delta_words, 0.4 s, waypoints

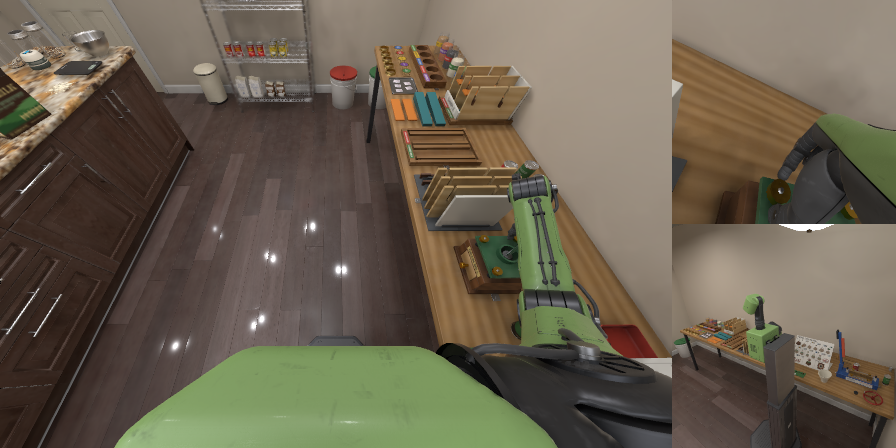R 563 606 329, 0 100 0, 95 0 -32, 15, tips 12 26 124, 17 67 125, 7 44 70, -10 41 62. Base. Head 0 58. Camera 736, 0 85 53, 100 0 0

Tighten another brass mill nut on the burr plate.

R right 0 tipaway 0 close 15t492514500i509487498m500500500r500500500 B500500500
